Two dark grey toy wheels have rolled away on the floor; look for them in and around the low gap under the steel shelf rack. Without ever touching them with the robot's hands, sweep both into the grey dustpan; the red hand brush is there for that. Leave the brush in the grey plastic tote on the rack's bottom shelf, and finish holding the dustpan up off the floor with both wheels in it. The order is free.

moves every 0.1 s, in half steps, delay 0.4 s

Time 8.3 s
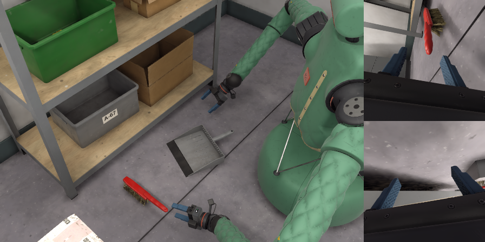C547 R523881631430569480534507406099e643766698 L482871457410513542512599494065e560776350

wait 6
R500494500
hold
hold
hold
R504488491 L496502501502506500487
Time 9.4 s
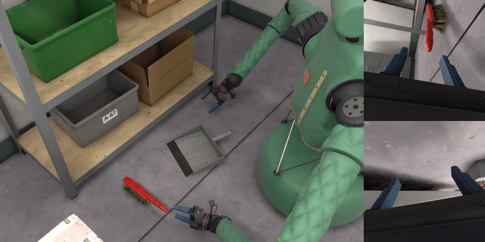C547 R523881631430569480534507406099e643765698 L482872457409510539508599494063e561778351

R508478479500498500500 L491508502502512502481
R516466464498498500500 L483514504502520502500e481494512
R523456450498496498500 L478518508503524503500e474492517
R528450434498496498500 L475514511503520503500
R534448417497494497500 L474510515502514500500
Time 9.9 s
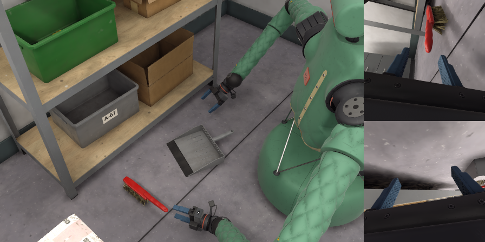C547 R523880630430569480534507406099e643765698 L481872457410509542508600495047e560778351

R540460408497494497500 L477502513500506500500
R541474404499494496487 L483500511
R542488399497494495500e497546485 L490500508
R542500397497494497465e507564477
R542512400497494497500e517580467
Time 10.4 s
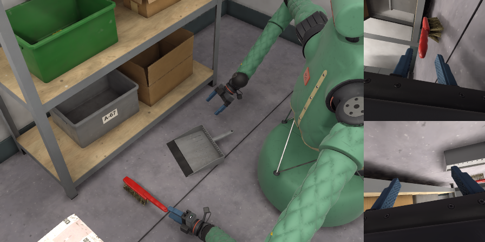C547 R532868610433570475538504408099e641760700 L475876460418507556505600496044e554777355

R538518406e523588460 L500496500500500500460
R531522421498496498500e521578459 L500496500500500500460
R525522442e518560465 L500498500500500500460
R516516463e513540476
R508510481
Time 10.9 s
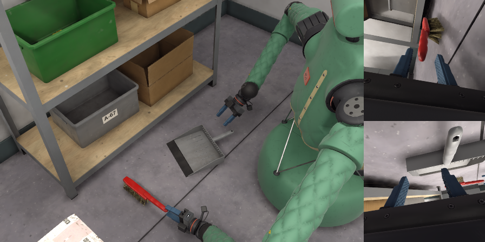C547 R542869586436571471542501409064e643773695 L473876461418507556505600496044e553777356

R504504493 L500496500500500500460
hold
hold
hold
hold
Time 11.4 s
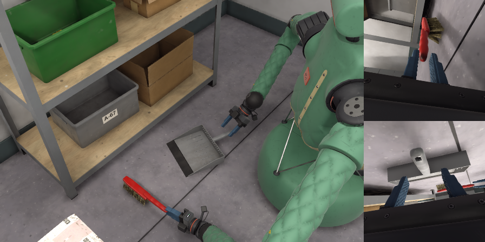C547 R547874574437572470543500410064e648788687 L473876461418507556505600495022e553777356

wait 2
R493506496500500500492
R480518490500500500486
R464532484
R455544480500498500500
R454542478
R456536478
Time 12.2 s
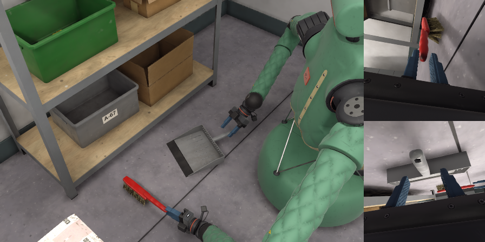C547 R546875574437572470543500410051e648789686 L473876461418507556506600495022e553777356

R464522484
R474514488
R485504493
R493502496
hold
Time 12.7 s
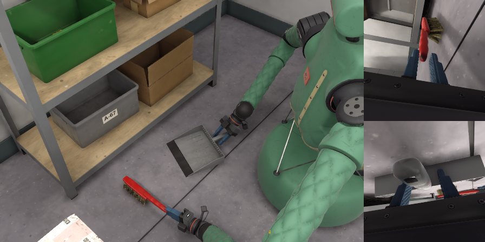C547 R533886568438572469544500410050e641804677 L473876461418507556506600495022e553777356

hold
R500496500500500500460
R500496500500500500460
R500498500500500500460
R500498500500500500475
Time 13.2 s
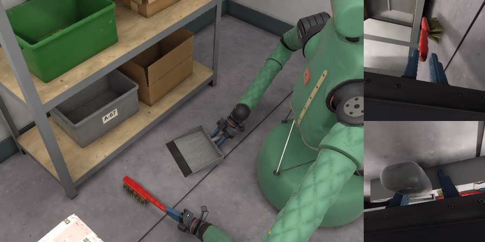C547 R531887567438572469544500410050e639806676 L473876461418507556506600495022e553777356

hold
hold
R503492503500500500500 L499494504504500499500
R508484510500502500500 L500492508511500496500
R515476528500508502500 L500488518518498492500
R523472548500516502500e539470519 L500486527524496485500
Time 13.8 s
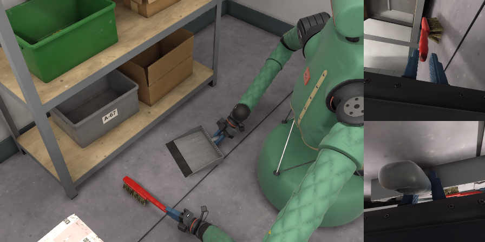C547 R531887567437572470544500410022e639806676 L473876461418507556506600495022e553777356

R532476570500524502500e557462518 L502486531527496481500e489506512
R535484587500530502500e572460515 L501488533531498480500
R541490597500532502500 L500490537533498478500
R547494596500534502500 L501494535531498478500
R560496584500534502500 L501496535531496478500
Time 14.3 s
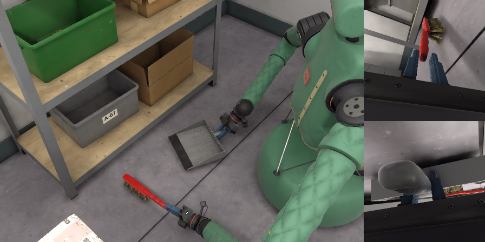C547 R535883575436572475535500407022e644801679 L473875466417509556516598509022e553778357

R576498574502536502500e609474476 L500498537531496478500
R590500556502534502500e617480461 L501500535531496478500
R603502546500534500500 L501500535531496478500
R606504539502532500500 L501502535533496478500e494516519
R597504533502528502500 L499502533533498478500
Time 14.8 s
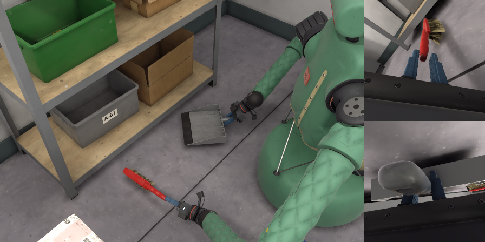C547 R548881599431572496505499400022e666790681 L473874475418512556537586536022e551780359

R580510527500524500500e590484443 L499504533531498478500
R561516521500518500500e560490460 L502508531531496478500
R532516511500510500500e530500476 L501510533531496478500
R514512503500504500500 L499510533533496478500
R502506500 L497508532531496480500
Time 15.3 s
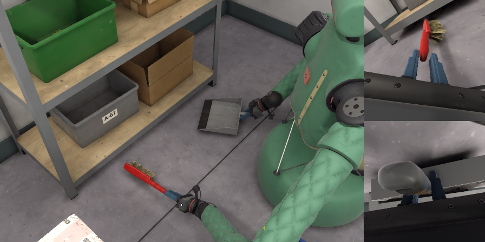C547 R576883611434573517474499403022e702783665 L473876485419515557554559560022e550785365

R502504500 L500512537533496478500
L500512539533496480500
L496514540531494480500e495528532
L483510543526496483500
L467508550519498486500
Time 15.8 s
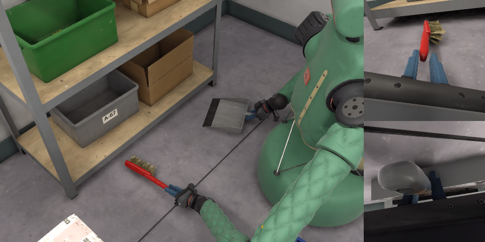C547 R580887613434572521470500405022e707784661 L473880495421517559561526575022e550792370

L446506554510498492500
L426502558505498495500e460508565
L415498562e450500573
L407496564e450500579
L406496566
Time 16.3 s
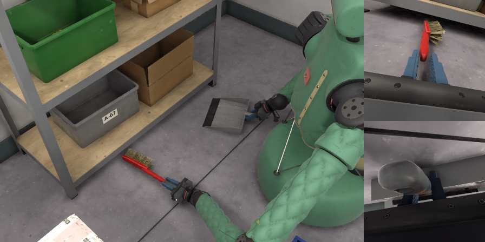C547 R580887613434572521470500405022e707784661 L465883507421514559560501580022e546799382

L409494562500500500500
L412494559e463500586
L417494556
L430494549
L443496539
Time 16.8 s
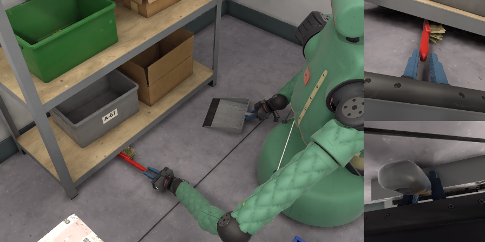C547 R580887613434572521470500405022e707784661 L441883524421516559560500580022e534801403

L457496528e484496554
L472494518e488494538
L486494509e496498520
Le500502508
hold
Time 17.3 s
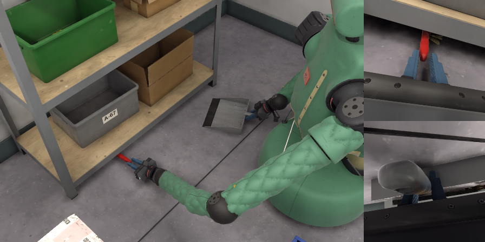C547 R580887613434572521470500405022e707784661 L423883536421516559560499580022e528801420

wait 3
L500494498
hold
hold
L500494500
hold
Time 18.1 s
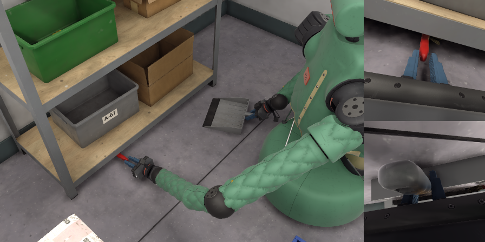C547 R580887613434572521470500405022e707784661 L421883538421516559560500580022e526800425

hold
L500492500
R502496500e491502514 Le499508494
Re490506518 Le498512489
Re492510519 Le497518485
Re492510519 Le497518483
R500496498e494514517 Le496520481
Re492514521 Le496522481
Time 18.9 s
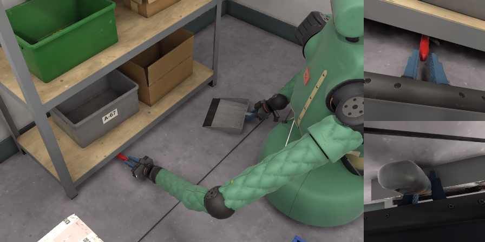C547 R580887613434572521470500405022e707785662 L421883537421516559560500580022e526801423

Re492514521 Le494522480
Re494514519 Le494520482
R500498500e494516519 Le494522482
R500498500e494514517 Le495522485
Re493512515 Le497518487
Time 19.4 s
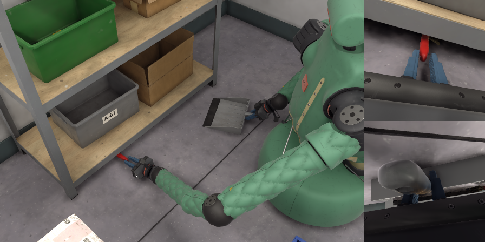C547 R581886613435573521469500405022e707788666 L421883537421516559560500580022e524806417

Re491510514 Le498514491
R500500500e494510511 Le499514494
Re494506507 L500496502
L500496500
hold
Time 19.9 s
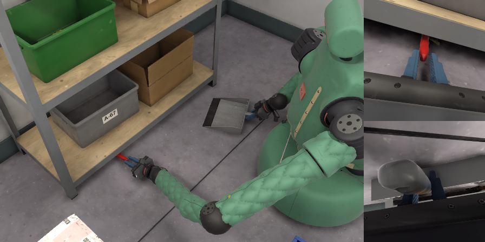C547 R581887613435573521469500405022e706792669 L421883537421517559560500580022e522810413

hold
L500496500500500500500
hold
Le504510501
Le521534496
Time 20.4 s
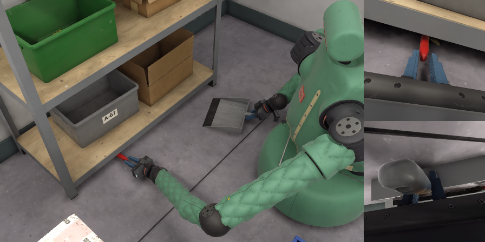C547 R581887613435573521470500405022e707792670 L421883537421516559560500580022e522810412

Le540558492
Le550570494
Le553574499
Le552570505
Le551566511
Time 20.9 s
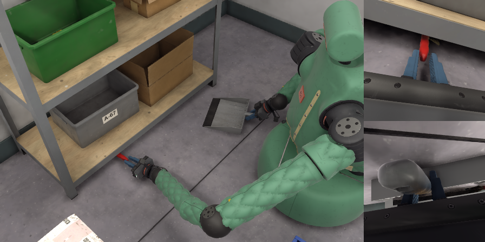C547 R580887613435573521470500405022e707792670 L421883537421517559560500580022e526816411

L500496500e550562515
Le549560519
Le547554520
Le544550522
Le542544523
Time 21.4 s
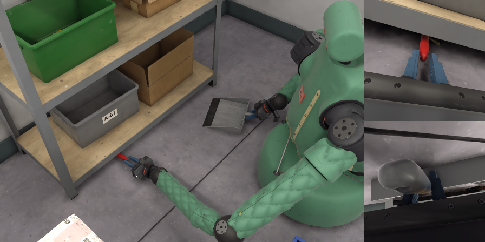C547 R580887613435573521470500405022e707793670 L421883537421517560560500580022e539834412

Le536538524
L500496500e532534523
Le530530521
L500496498e526526520
Le523522519
